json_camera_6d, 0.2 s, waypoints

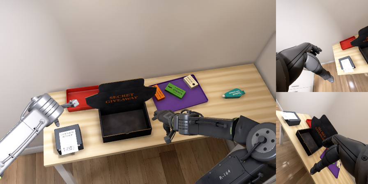R 95 141 1038, -4 55 83, -57 -70 44, 81, tips 13 -10 103, 18 89 104, 3 90 105, -11 90 102, -24 88 86. L -293 71 875, -4 55 83, 57 70 -44, 81, tips 13 10 103, 18 -89 104, 3 -90 105, -11 -90 102, -24 -88 86. Base. Camera 2054, 4 -55 -83
{"right": {"position": [0.095, 0.141, 1.038], "rotation": [-0.822, 0.453, -0.344, -0.568, -0.698, 0.436], "gripper": 0.081, "thumb": [0.013, -0.010, 0.103], "index": [0.018, 0.089, 0.104], "middle": [0.003, 0.090, 0.105], "ring": [-0.011, 0.090, 0.102], "little": [-0.024, 0.088, 0.086]}, "left": {"position": [-0.293, 0.071, 0.875], "rotation": [0.823, -0.453, 0.343, 0.567, 0.699, -0.436], "gripper": 0.081, "thumb": [0.013, 0.010, 0.103], "index": [0.018, -0.089, 0.104], "middle": [0.003, -0.090, 0.105], "ring": [-0.011, -0.090, 0.102], "little": [-0.024, -0.088, 0.086]}, "base": [0.000, 0.000, 0.000]}

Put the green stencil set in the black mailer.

{"right": {"position": [0.096, 0.141, 1.038], "rotation": [-0.822, 0.453, -0.345, -0.568, -0.699, 0.435], "gripper": 0.081, "thumb": [0.013, -0.010, 0.103], "index": [0.018, 0.089, 0.104], "middle": [0.003, 0.090, 0.105], "ring": [-0.011, 0.090, 0.102], "little": [-0.024, 0.088, 0.086]}, "left": {"position": [-0.292, 0.070, 0.875], "rotation": [0.823, -0.453, 0.343, 0.567, 0.700, -0.435], "gripper": 0.081, "thumb": [0.013, 0.010, 0.103], "index": [0.018, -0.089, 0.104], "middle": [0.003, -0.090, 0.105], "ring": [-0.011, -0.090, 0.102], "little": [-0.024, -0.088, 0.086]}, "base": [0.011, -0.052, -0.005]}
